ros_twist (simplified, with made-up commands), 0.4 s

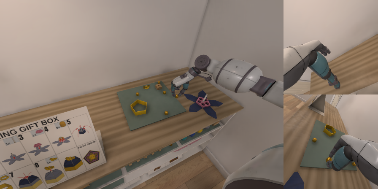R 622 -494 897, 0 0 -100, 38 93 0, 6, tips 22 38 153, 24 75 155, 9 54 84. L 714 370 1197, 0 0 -100, -100 0 0, 119, tips 22 14 152, 30 -130 154, 6 -130 154. Base. Head -24 44. Camera 182 -33 1464, 66 -29 -69, -41 -91 0

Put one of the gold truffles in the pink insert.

right_twist: {linear: {x: -0.075, y: -0.222, z: 0.040}, angular: {x: 0.01, y: 0.01, z: 0.27}}
right_gripper: {position: 0.000}
right_thumb: {thumb_x: 0.000, thumb_y: 0.000, thumb_z: 0.000}
right_index: {index_x: 0.000, index_y: 0.000, index_z: 0.000}
right_middle: {middle_x: 0.000, middle_y: 0.000, middle_z: -0.008}
left_twist: {linear: {x: 0.000, y: 0.000, z: 0.000}, angular: {x: 0.00, y: 0.00, z: 0.00}}
left_gripper: {position: 0.119}
left_thumb: {thumb_x: 0.000, thumb_y: 0.000, thumb_z: 0.000}
left_index: {index_x: 0.000, index_y: 0.000, index_z: 0.000}
left_middle: {middle_x: 0.000, middle_y: 0.000, middle_z: 0.000}
cmd_vel: {linear: {x: 0.000, y: 0.000}, angular: {z: 0.000}}
head: {pan: 0.00, tilt: 0.00}
